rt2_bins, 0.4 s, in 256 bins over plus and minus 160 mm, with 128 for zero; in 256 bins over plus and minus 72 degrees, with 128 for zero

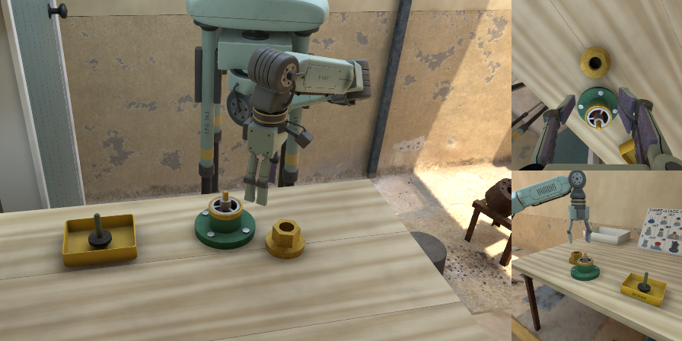R 728 35 140, 0 0 -100, 93 -38 0, 70. Camera 1602 6 728, -84 1 -54, -2 100 5

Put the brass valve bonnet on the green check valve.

0 139 161 92 127 128 156 105
